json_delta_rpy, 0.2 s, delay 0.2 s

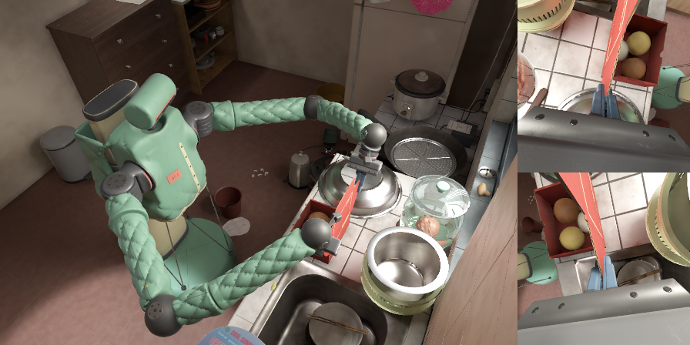R 844 -82 392, 0 42 -91, 100 0 0, 2. L 843 213 388, 0 -50 -86, -100 -1 0, 1. Base. Camera 1101 -789 1537, -40 57 -72, 86 51 -7

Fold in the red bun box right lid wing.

{"right": {"position": {"x": -5.4, "y": 0.7, "z": 0.1}, "rotation": {"roll": 0.0, "pitch": 0.0, "yaw": -6.1}}, "left": {"position": {"x": -6.0, "y": -1.1, "z": 0.0}, "rotation": {"roll": 0.0, "pitch": 0.0, "yaw": 6.0}, "grip": 0.00}}
